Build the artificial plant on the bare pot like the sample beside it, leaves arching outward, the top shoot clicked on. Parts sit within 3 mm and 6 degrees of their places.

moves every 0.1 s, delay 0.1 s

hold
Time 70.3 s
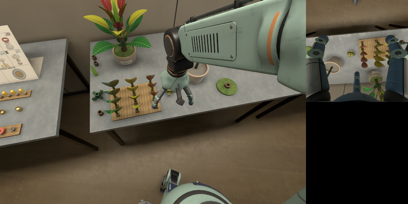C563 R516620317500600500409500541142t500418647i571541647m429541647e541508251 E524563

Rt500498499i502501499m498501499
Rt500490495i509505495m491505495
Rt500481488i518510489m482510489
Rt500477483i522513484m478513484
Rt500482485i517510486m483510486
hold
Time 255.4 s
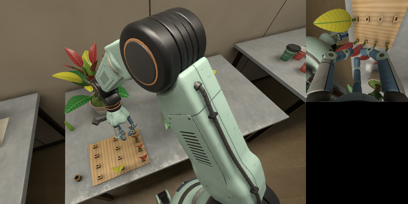C552 R464653312518591464532529590019t500482646i515509646m485509646e496534298 E480553

R475548473502526492500
R485544479501517495500
R494539486501509498500
R499529492
R501518496
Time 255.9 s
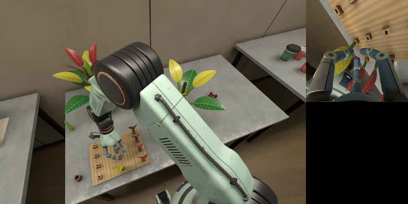C552 R455676301516590460563521575019t500482646i515509646m485509646e485548300 E480553

R501508498
hold
R500500500
hold
hold
R503510492500501500500
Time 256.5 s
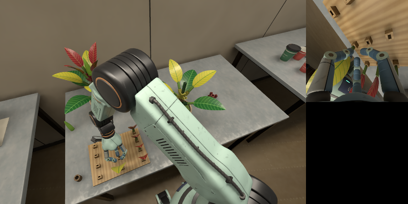C552 R455679300515591461563522575019t500482646i515509646m485509646e484549301 E480553

R507519485500501501500
R507519484
R506513487t500504500i497498500m503498500
R504508491
Rt500504500m503498500
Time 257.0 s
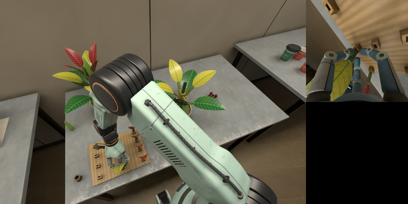C552 R458687293514591461563522574015t500484646i514508646m486508646e482552300 E480553

R500501499t500499500i496498500m499500500
R500500499t500499500
Ri496498500
Ri496498500
Ri496498500
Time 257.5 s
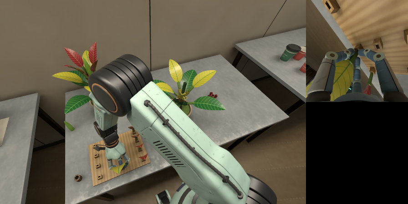C552 R458687293514591461563522574013t500484647i509505646m486508646e481552300 E480553

Ri496498500
Ri496497500
Rt500502499i499499499m502499499
R500497500t500506498i495497496m507496497
R501487500t500505500i498499500m504498500
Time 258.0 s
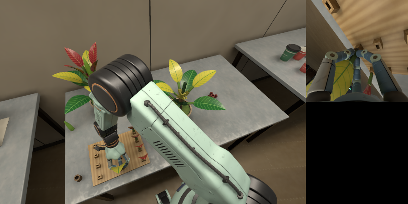C552 R458687293514591461563522574008t500485646i505503645m487508646e482552300 E480553

R503475501501501500500t500501500i499499500m501499500
R510462508503501501500t500504498i495497498m505496497
R517452517504501501500t500508495i490494493m510492493
R523448523505502501500i490494493m511492493
R526446527506502501500i491495494m510493494
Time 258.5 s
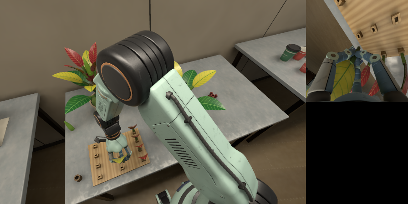C552 R465666299511593466565519574004t500487646i502501645m488507646e495533296 E480553

R528446528507502501500
R530449528507502501500i492496495
R533453529508501501500
R537456531508501502500
R541463533509500503500
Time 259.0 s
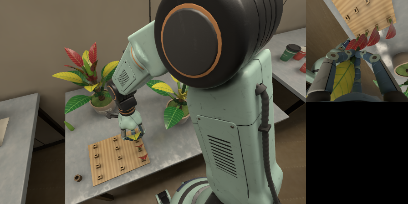C552 R482639315506598479566512574004t500487646i502501645m488507645e519515286 E480553

R546468534509500503500
R550477534510500504500
R552484534510499504500
R554491534510498504500
R557495535511498505500
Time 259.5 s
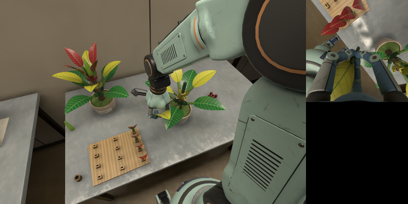C552 R509628334498600497565504576003t500487645i502501645m489507645e535508276 E480553

R558498534512498505500m508493494
R557498534511498505500
R556498534511498505500
R552500532511499504500
R539505527508499502500
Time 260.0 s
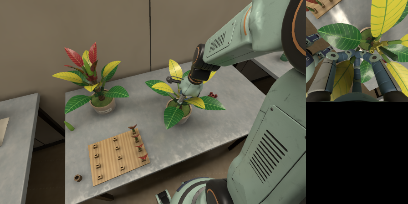C552 R538626351487598516563496578003t500487645i502501644m488507645e543507277 E480553

R524510522505499501500
R510512515503500501500t500506497i495497497m506494497
R502511509t500505497i496498497m505495497
R499507504t500504498i497498498m505495498
hold
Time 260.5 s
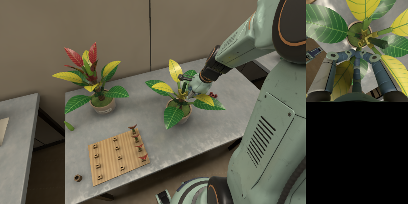C552 R544631359485597521562493578004t500487645i502501644m488506645e545510285 E480553

hold
hold
hold
R498501501502499501500t500505498i496498498m506495496
R497503501503499502500
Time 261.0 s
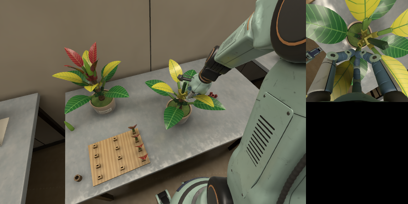C552 R544631359484596522562492578004t500486646i502501644m488506646e545510285 E480553

R498503501504499502500
R498503502504499502500t500506497i495498497m507495496
R499503501i495497497
R500504501t500507497
R501503501
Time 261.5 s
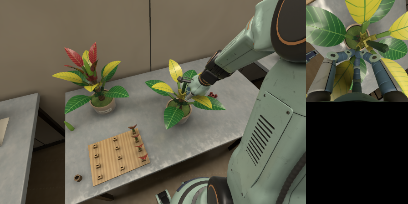C552 R543633360482595526561490578004t500487646i502501645m488506645e545510285 E480553

R501502500m508494495
R501502500
R501502500
R501502500
R501502500
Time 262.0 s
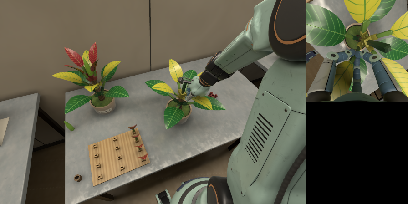C552 R543634360482595526561490578003t500487646i502501645m488506645e545511286 E480553

R501503501
R500503502t500508496i494497496m509494495
hold
hold
hold
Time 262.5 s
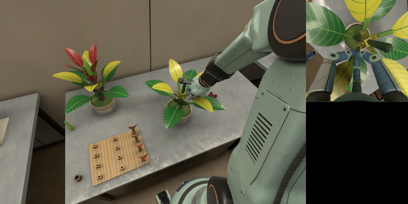C552 R544635360482595526561490578002t500487646i501500644m488506645e546511287 E480553

hold
R500501501497503502500
R500503503494507504500
R500504505492509505500
R499503505492509506500
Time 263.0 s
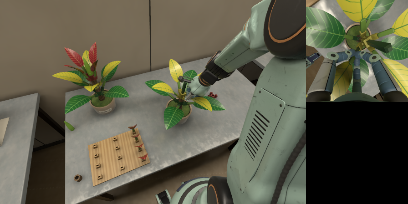C552 R543636361479596521568499573002t500487645i501500644m488506645e546512290 E480553

R499504505492509506500
R499504504492508505500t499505497i499500500m505494496
R500505504493508505500t499506497
R500505504495508505500t499507497i497499499m506493496
R500505503496506505500t499509496i495498498m507492496
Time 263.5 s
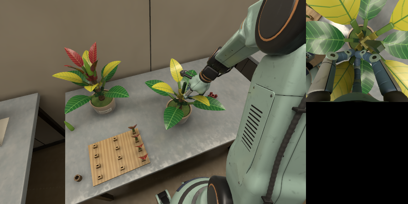C552 R543638363472595512578515561003t500486646i502500644m489507645e548516297 E480553

R500505502497505505500t499509495i494498497m507492495
hold
Rt500507497i496499498m505494497
R499501500500500500500t500503499i499500499m502498499
Rt500499500i501501500m499501500
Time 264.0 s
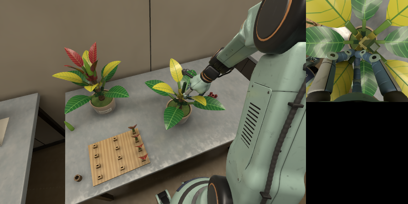C552 R543639364468594511580520556003t500486646i502500644m489506645e549517299 E480553

Rt500497500i503502500m497502500
Rt500496500i504502501m496502500
R500501500m497501500
Ri502501500
Rt500501500i508505501m500500501
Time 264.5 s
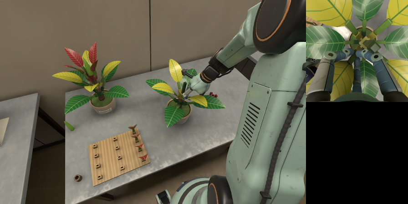C552 R543639364468594511580520557012t500481646i506502645m486508645e549517299 E480553

Ri509506501
Rt500501500m500500501
hold
Ri502502501
hold
hold
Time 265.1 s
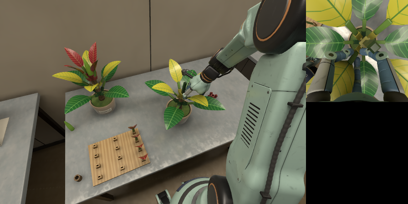C552 R543639364468594511580520557019t500482646i515508646m485509646e549517299 E480553

R501490504
R502478507t500497500i502501500m497502500
R503466509i503501500
R502459508t500494500i506503500m494503501
R494456498499498500500t500490500i509505500m491505501
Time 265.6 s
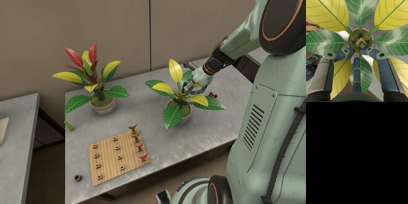C552 R544626367468594511580520557025t500479646i518510646m482510646e549514293 E480553

R482459485498496499500t500494500i506504500m494503500
R467473471498494499500t500493500i507504500m493504500
R456491461497492500500i504503500
R453502457496491500500
R452506456496491501500
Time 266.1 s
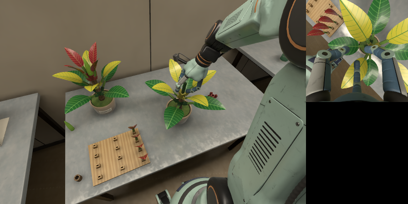C552 R526614351469595504573521565045t500470646i526515647m474515646e543507277 E480553

R451507455496491501500
R451508456496491501500
R450510456496491501500
R451512459496492501500
R449515460496493501500
